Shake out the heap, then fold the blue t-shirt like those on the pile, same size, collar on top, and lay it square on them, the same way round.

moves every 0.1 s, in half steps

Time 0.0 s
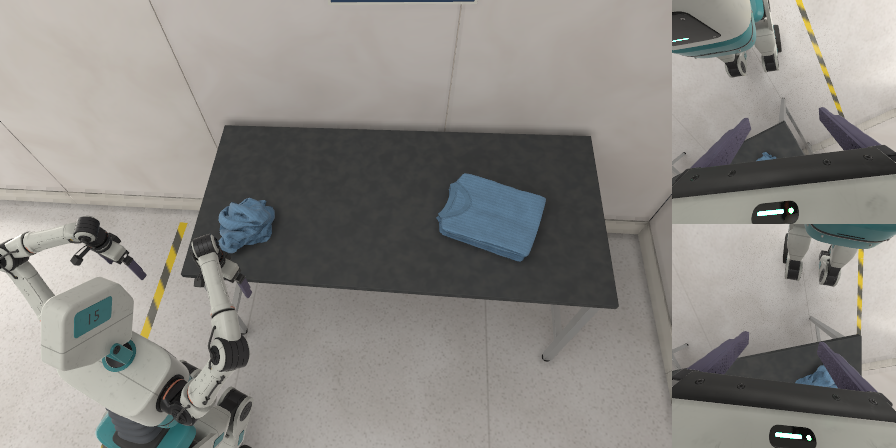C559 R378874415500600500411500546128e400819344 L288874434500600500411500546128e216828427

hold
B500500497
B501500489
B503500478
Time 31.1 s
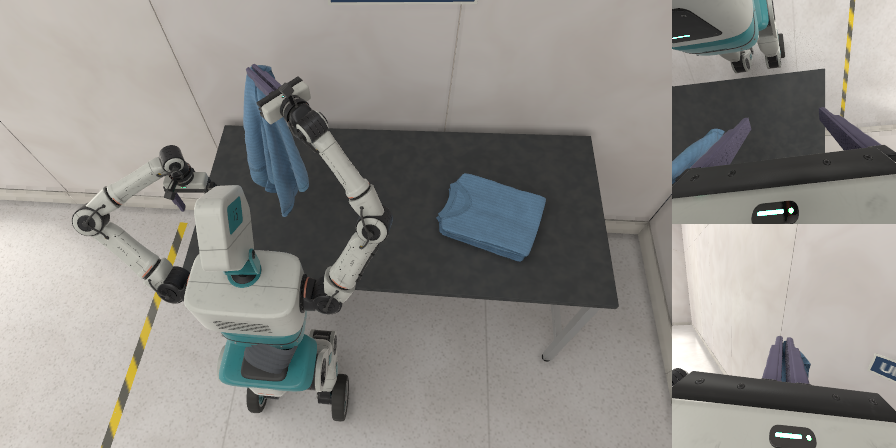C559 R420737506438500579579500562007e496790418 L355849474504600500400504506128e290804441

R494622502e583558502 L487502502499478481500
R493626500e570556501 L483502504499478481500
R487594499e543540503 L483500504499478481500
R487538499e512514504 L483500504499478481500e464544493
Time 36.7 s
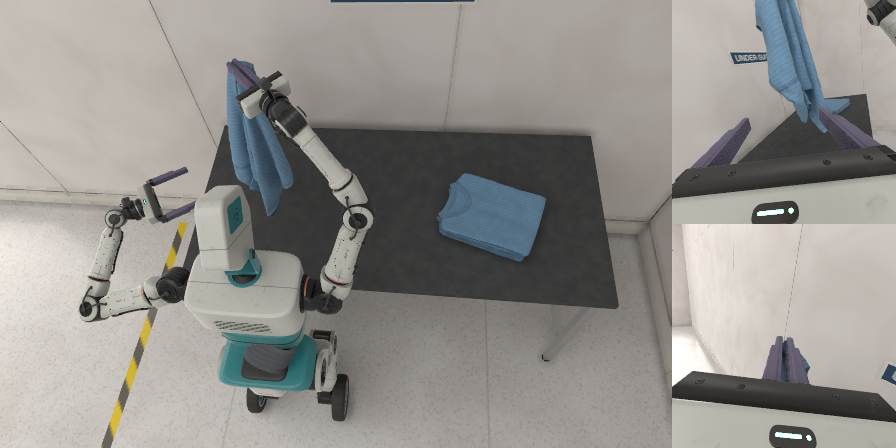C559 R408729508438500578578500562007e486789426 L347842494590499544544510411128e265878402

L499496517487492473500
L499496513492494481500
L501498504497496492500
hold
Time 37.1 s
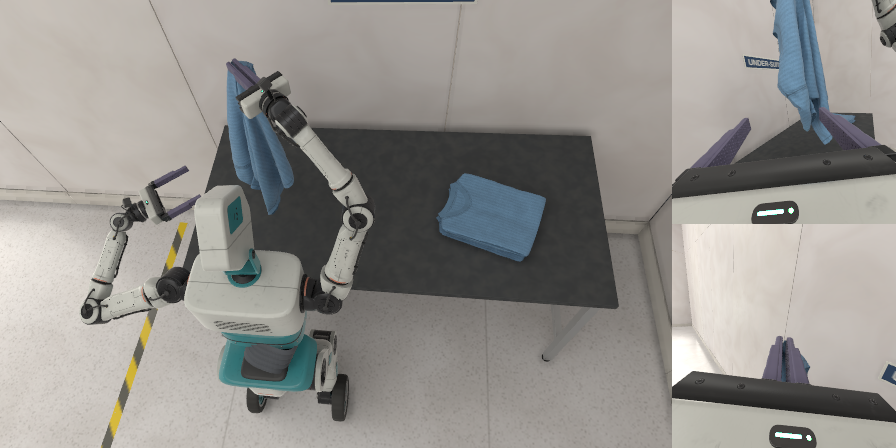C559 R408729508438500578578500562007e486789426 L347841496588491547548500412128e266880400

L500500500
hold
L500500500500500500497
L502498503508504504500
L505496511521508510493
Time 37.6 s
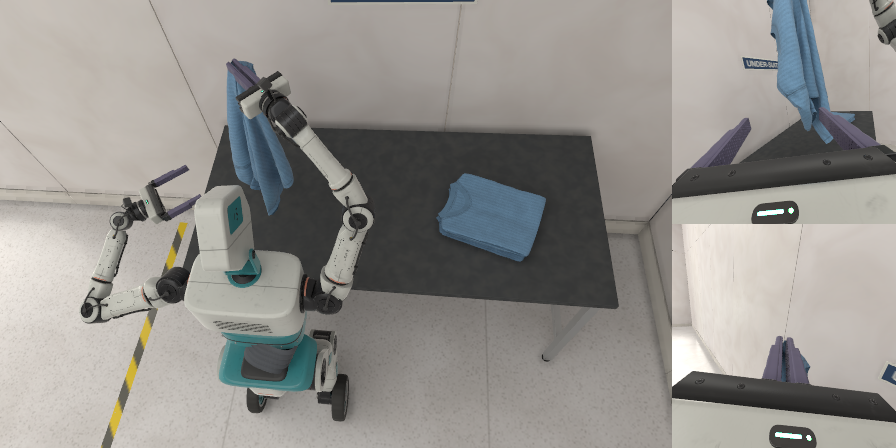C559 R408729507438500578578500562007e486789426 L347841497589491545546505411121e266879401

L507494517529510512500
L508494519531510511496
L507494517532510512500e490464535
L507494517530510513497e488452532
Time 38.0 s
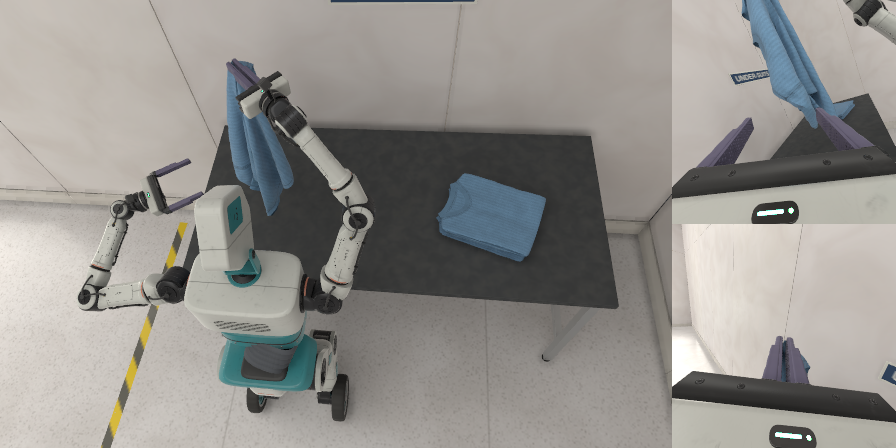C559 R408729508438500578578500562007e486789426 L349839501593489535537531412114e264874409

L508496516529510512500e491450533
L509494518531510511496e492450532
L510494515532510512500e496444537
L510494515532510512497e497444535
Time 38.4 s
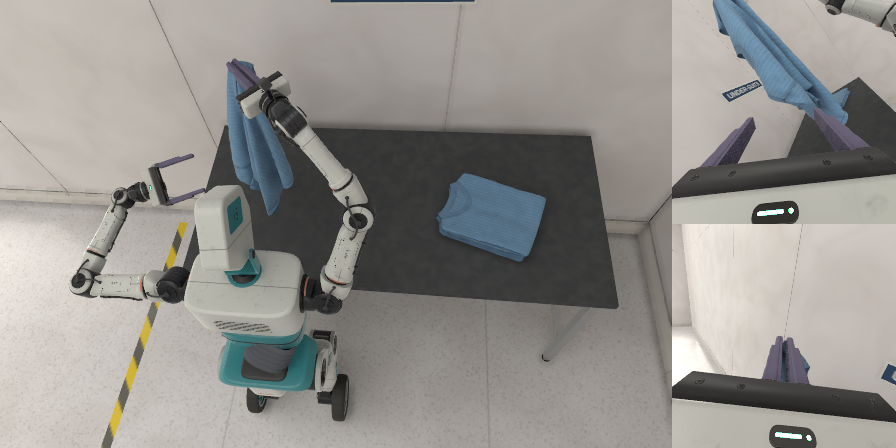C559 R408729508438500579579500562007e486789426 L351838504596491525526554420107e262863417

L510496515530510513500
L510496515530510513496
L510496515531510511500
L511498512531510511497
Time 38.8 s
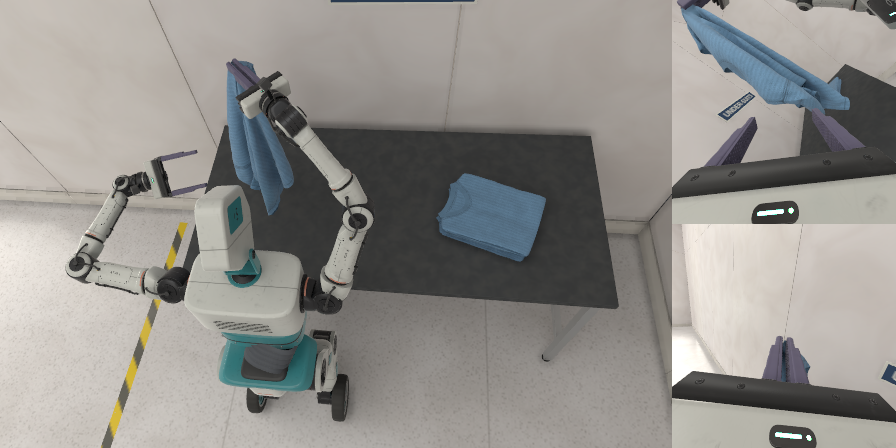C559 R408729508438500578578500562007e486789426 L353837508599495515514574434100e263851425

L511498512530510513500e510472537
L509498513530510513496e512478536
L511498512532510508500e514480539
L512494511532512501497
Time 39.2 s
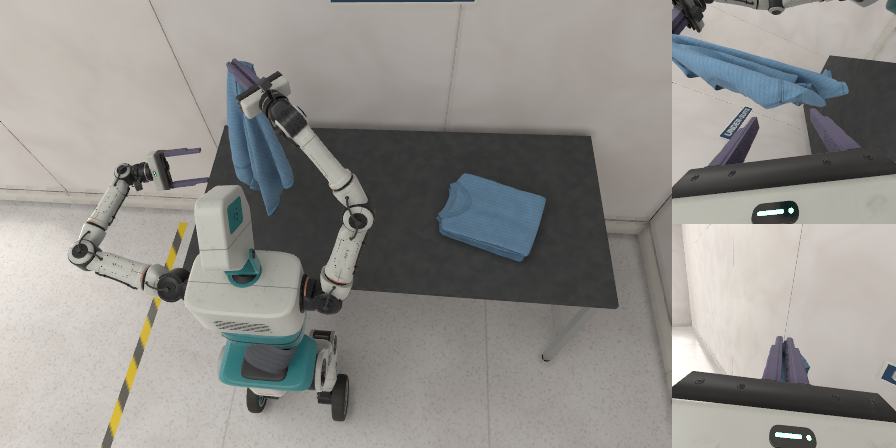C559 R408729508438500579579500562007e486789426 L355837510600500508504587450096e266846433

L511494509531514496500
L511494509533514495497
L511496509533514495500
L513494508531514496496
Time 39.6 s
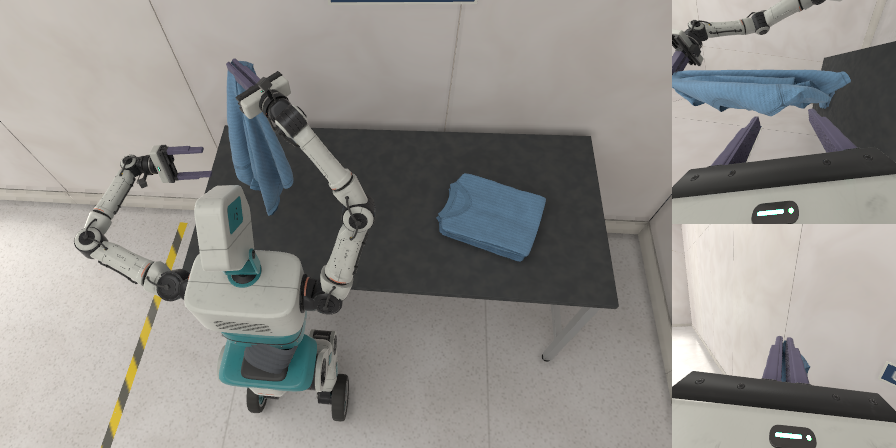C559 R408729508438500579579500562007e486789426 L358836512600496494503597476086e270842443

L514494510531512496500e521500539
L516494509531514496497e523520545
L516496506531514496500e522542548
L514498507528512496500e523556545
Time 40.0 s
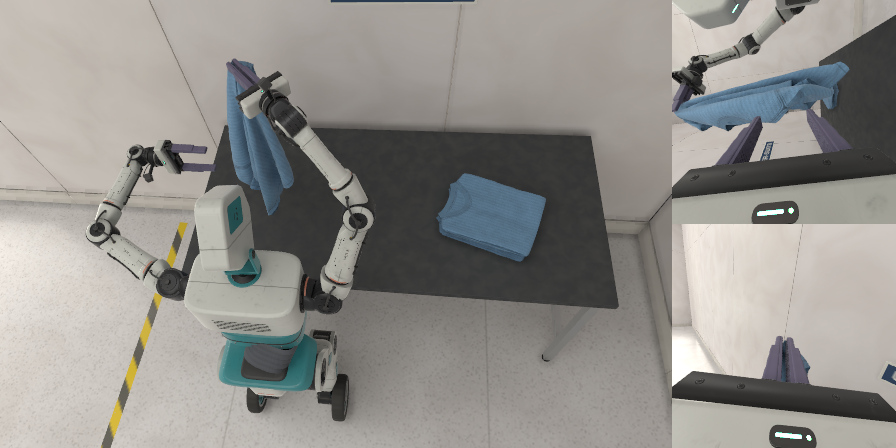C559 R408729508438500578578500562007e486789426 L361834514598496483504600500083e275846453

Re498500501 L512498507527510497497e527556544
Re498502501 L513496506528512496500e537558548
L516494506531514496496e550556553
L517494508533514495500e562556557
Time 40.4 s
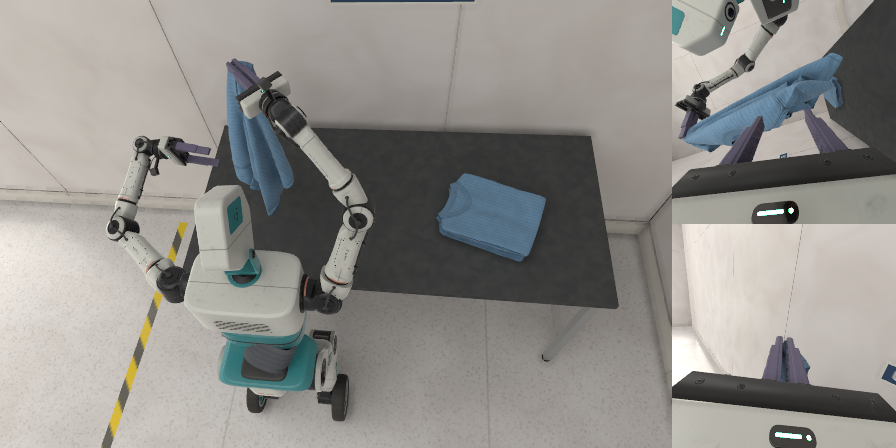C559 R408729508438500578578500562007e486789426 L365834516596499472508597522076e284859463

L516494506533514495497e571550556
L515494504533514495500e581544554
L517494503533514495497e598536557
L518496505530512494500e610528554
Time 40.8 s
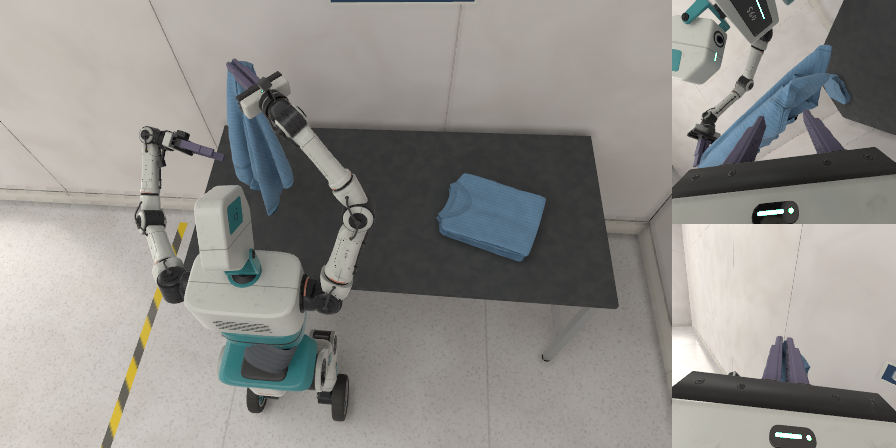C559 R408729508438500578578500562007e486789426 L368833517593503462515589544070e302869476

L515498504524510496500e600514539
Le557502520
L503496498
hold
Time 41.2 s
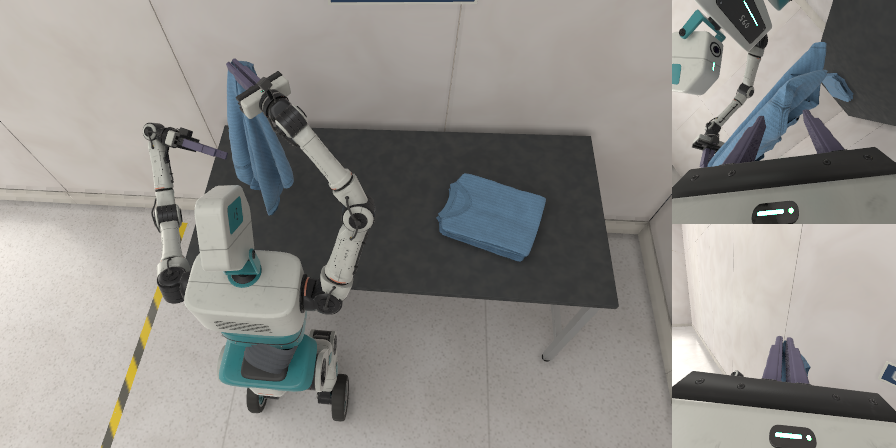C559 R408729508438500578578500562007e486789426 L370833517591505460518585550070e316871482

hold
hold
hold
hold
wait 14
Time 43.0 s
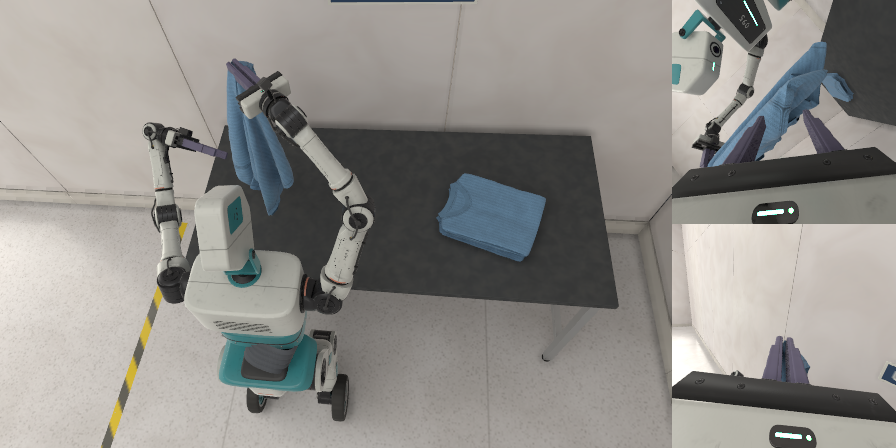C559 R408729508438500578578500562007e486789426 L370833517591505460517585550070e316871482

L521500491498498501503
L541502482496494501505
L549500477496494501500
L549500477496494501507
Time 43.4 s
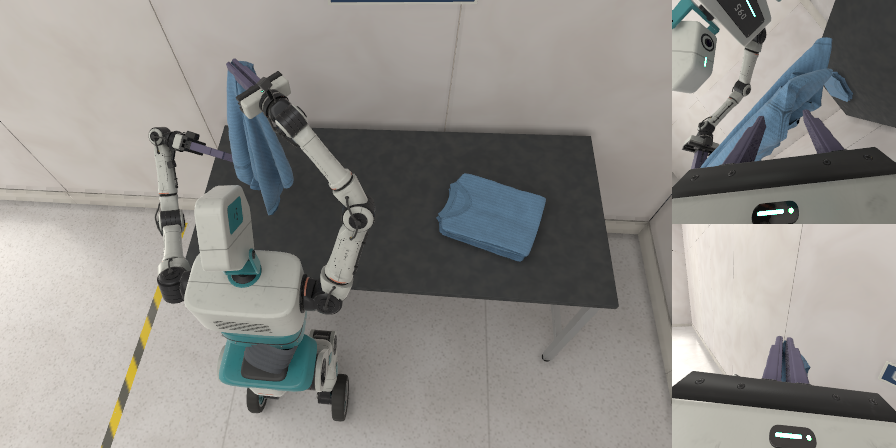C559 R408729508438500578578500562007e486789426 L378833513593505463515586549073e317877480

L548500478494494502500
L548500478494494502500
L548500478496494501503
L544500480496494501500
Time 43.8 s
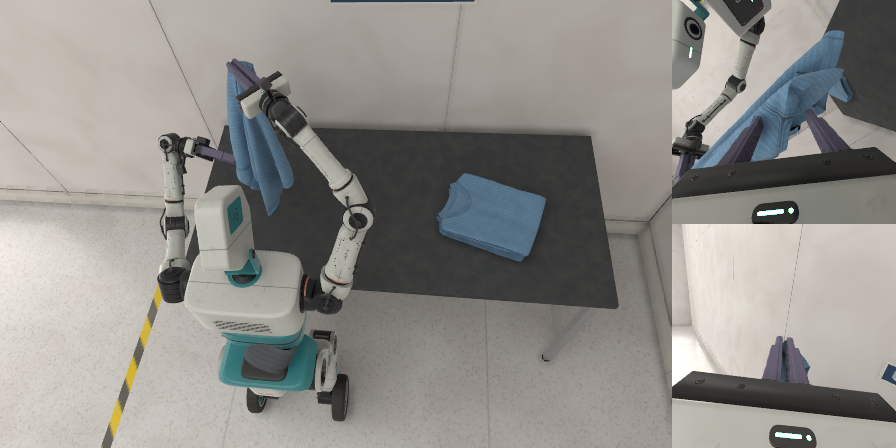C559 R408729508438500578578500562007e486789426 L389833508595505468511588546080e318884479

L526500488
L507500496
hold
L500500500
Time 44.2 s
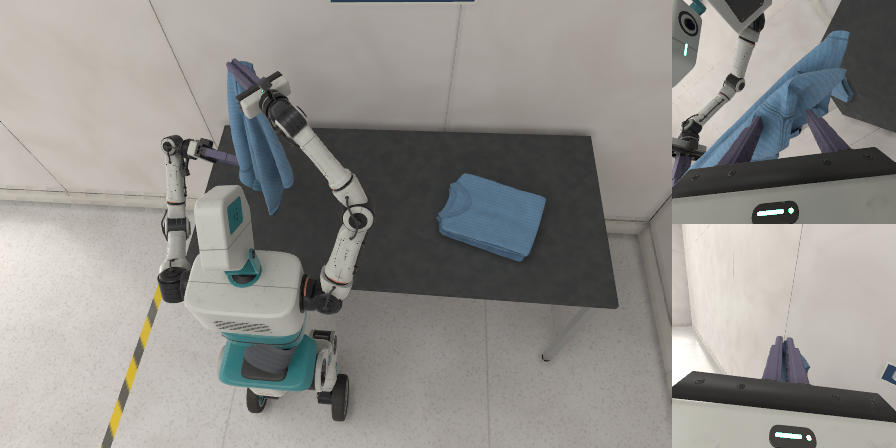C559 R408729508438500578578500562007e486789426 L391833507595504468511589545080e319885478

hold
hold
hold
L500500500500500500487
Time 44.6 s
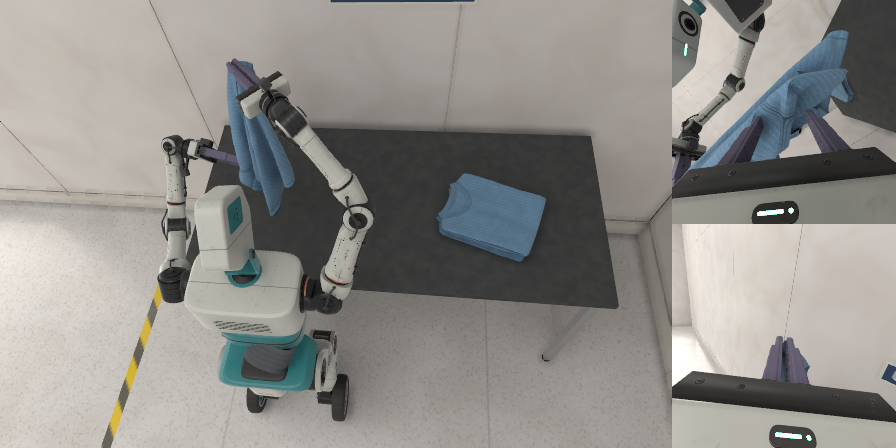C559 R408729508438500578578500562007e486789426 L391833507595504468511589545080e319885478

hold
L500500500500500500473
hold
L500500500501498502460
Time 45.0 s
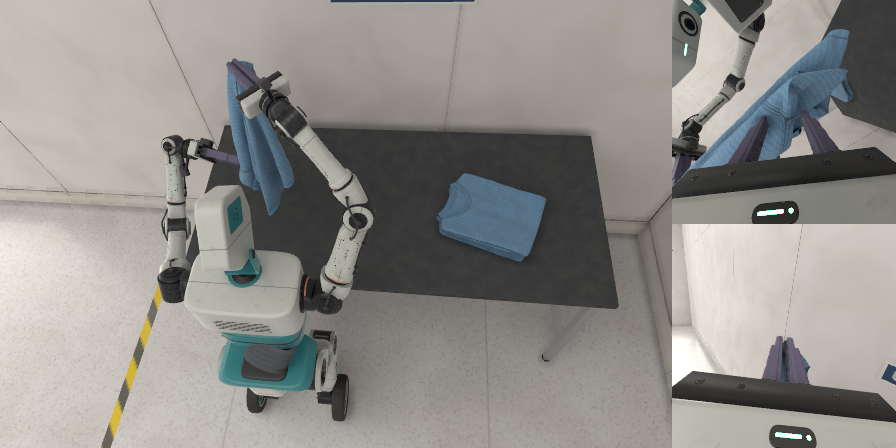C559 R408729508438500578578500562007e486789426 L391833507595505468511589545051e319885478

hold
L500500500500500500490
L500502500500500500490
L500502500500500500490
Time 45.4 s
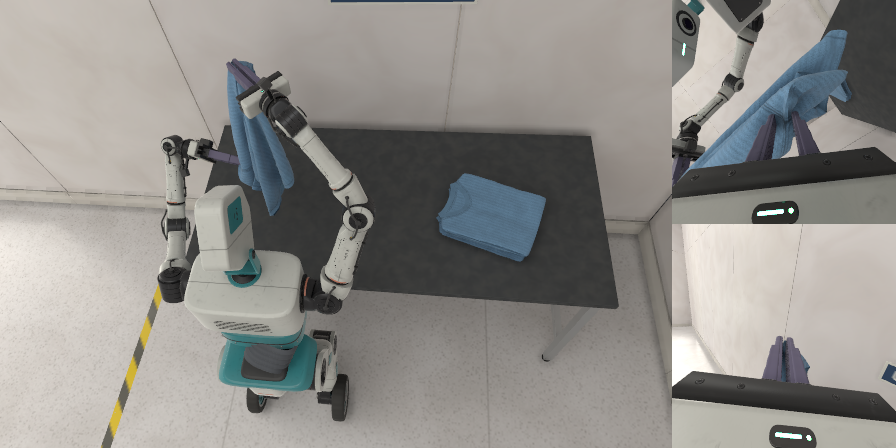C559 R408729508438500578578500562007e486789426 L391833507595505469510588546022e319885478

L500500500498500501490
L500500500498500501490
L500500500500500500490
L500500500500500500495
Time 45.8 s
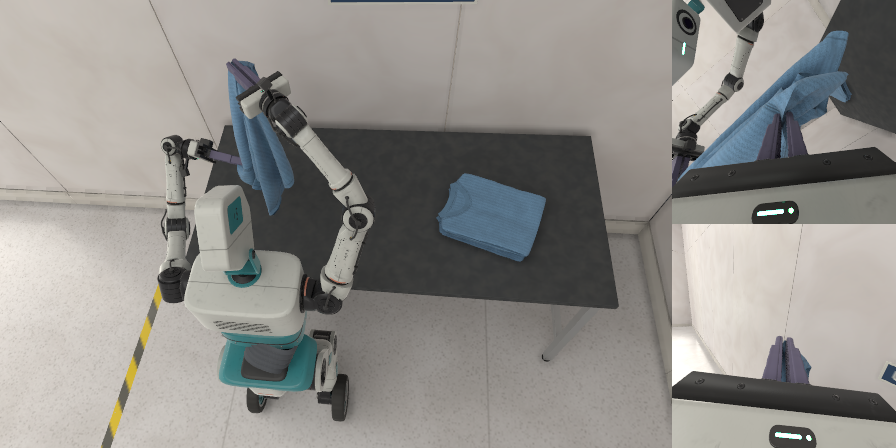C559 R408729508438500578578500562007e486789426 L391833507595505469510589545004e319885478

L502500499500500500495
hold
L500500500
hold
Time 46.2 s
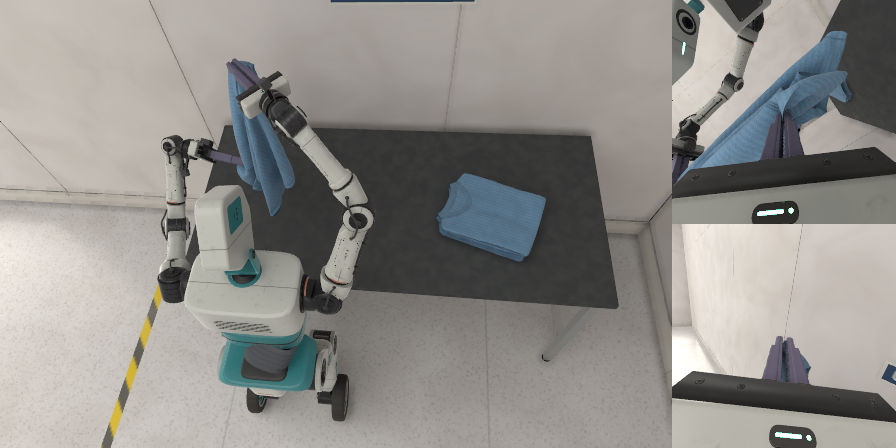C559 R408729508438500578578500562007e486789426 L391833507595505469510589545004e319885478

hold
hold
hold
hold
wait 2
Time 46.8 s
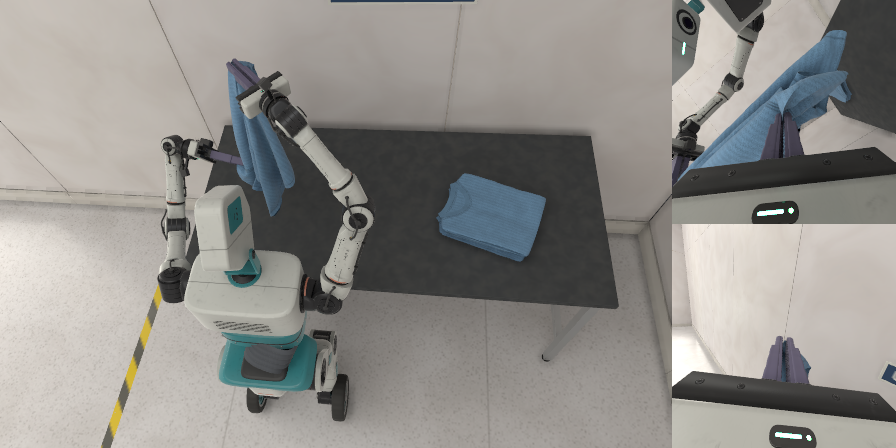C559 R408729508438500578578500562007e486789426 L391833507595505469510589545004e319885478

hold
hold
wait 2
R517502501 L495480503487494502500
R532506501e523506492 L490460507473488503500
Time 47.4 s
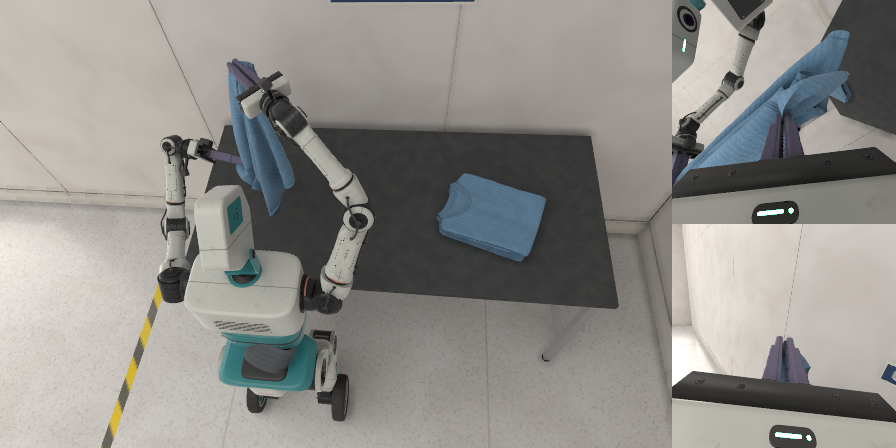C559 R409730508438500579579500562007e487789426 L391832508596504471508591541004e318885478

R539508501 L489452505469488504500
R539508501499500498500 L487454506468488502500
R535508503 L487456509466486503500
R533510502497500499500 L487454509466486503500
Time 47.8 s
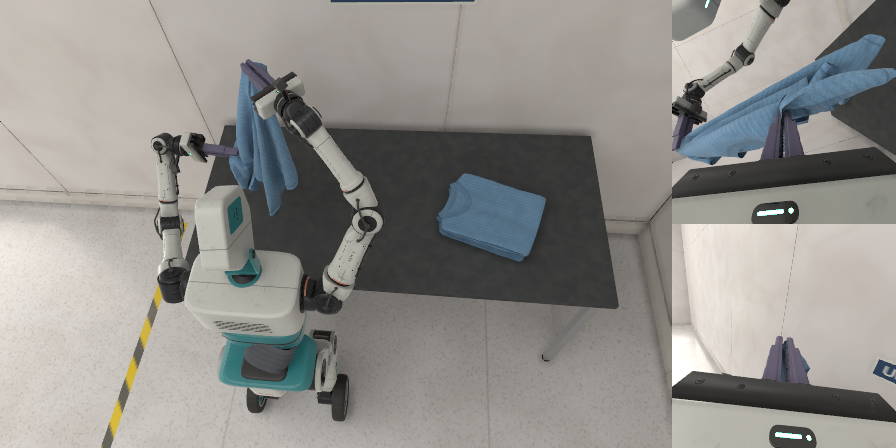C559 R418731508438501579579500562007e492791425 L388822509598501480502598518004e314880478

R534510501 L488454508468486502500
R533510502 L488456508468486502500
R531512503499500498500 L488458508468486502500
R530512502 L487458509469486504500
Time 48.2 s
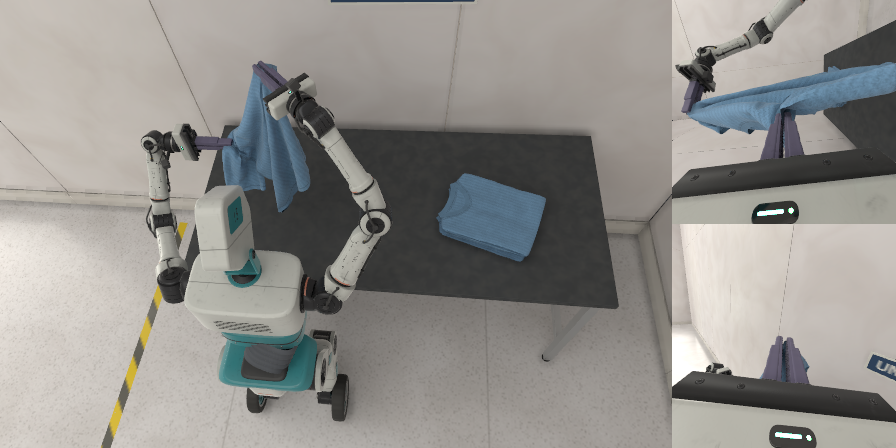C559 R425734509438502579579500562007e497794424 L386812511600500490499600493004e309875478

R530512502 L488458508469486504500
R530514502 L488458508468486502500
R528514503499500498500 L488458508468486502500
R526514502 L487458509468486502500
